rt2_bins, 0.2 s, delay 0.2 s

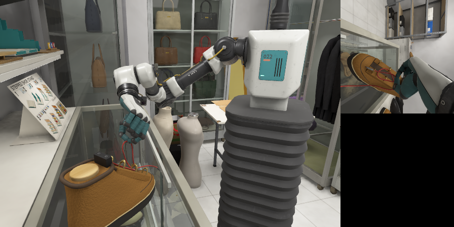R 523 -340 169, 64 -11 -76, 16 99 0, 0, tips 17 39 107, 19 51 108, 7 45 62, -10 43 56, -22 41 51. Base. Camera 998 20 446, -86 -41 -31, -43 90 0

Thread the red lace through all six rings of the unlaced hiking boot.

0 127 129 117 128 128 128 254 128 128 128 128 128 128 128 128 128 128 128 128 128 128 128 128 128 128
